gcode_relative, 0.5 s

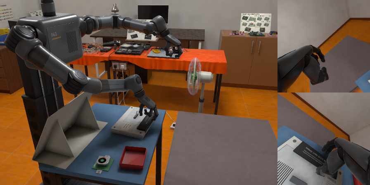R 498 185 845, -15 -2 -99, 98 9 -16, 58, tips 17 9 123, 27 85 124, 6 84 124, -13 40 67. L 552 442 1130, 1 1 -100, -99 -14 -1, 7, tips 17 -30 107, 25 -63 109, 6 -44 75, -13 -40 67. Base. Camera 1025 -910 1558, -42 80 -42, 89 46 -2

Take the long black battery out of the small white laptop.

T1 G91 G1 X0.2 Y0.1 Z-22.7 A0.0 B0.0 C0.0 S58.2
